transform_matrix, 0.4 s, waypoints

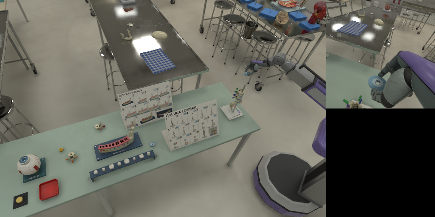R 758 53 394, 21 39 -90, 85 -53 -3, 11, tips 15 26 122, 15 70 123, 7 33 77, -8 29 70, -17 30 62. Base. Camera 536 1414 1390, 38 -52 -76, -79 -61 3
matrix: 0.484 0.849 0.212 0.758 0.756 -0.528 0.388 0.053 0.441 -0.027 -0.897 0.394; gripper: 0.011; thumb: 0.015 0.026 0.122; index: 0.015 0.070 0.123; middle: 0.007 0.033 0.077; ring: -0.008 0.029 0.070; little: -0.017 0.030 0.062
base: 0.000 0.000 0.000

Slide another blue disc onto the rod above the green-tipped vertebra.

matrix: 0.460 0.865 0.202 0.734 0.770 -0.501 0.396 0.050 0.443 -0.026 -0.896 0.393; gripper: 0.000; thumb: 0.015 0.032 0.120; index: 0.016 0.063 0.122; middle: 0.007 0.033 0.078; ring: -0.008 0.029 0.069; little: -0.016 0.031 0.063
